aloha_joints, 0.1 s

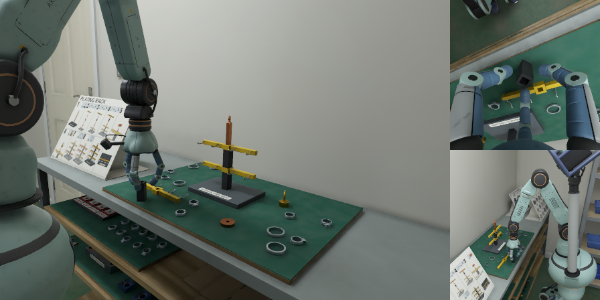R joints -14 19 134 -6 20 -17, 316 87 67, 0 0 -100, 80 60 0, 46, tips 0 -30 146, 27 15 147, -26 15 147. Torso joints 271. Base. Camera -156 -604 356, 75 62 -23, 64 -76 4
[-0.252, 0.337, 2.332, -0.110, 0.342, -0.293, 0.32, 0.000, -0.030, 0.146, 0.027, 0.015, 0.147, -0.026, 0.015, 0.147, 0.271, 0.000, 0.000, 0.000]

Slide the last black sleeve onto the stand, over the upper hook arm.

[-0.253, 0.336, 2.332, -0.110, 0.342, -0.292, 0.30, 0.000, -0.028, 0.146, 0.025, 0.014, 0.147, -0.024, 0.014, 0.147, 0.271, 0.000, 0.000, 0.000]
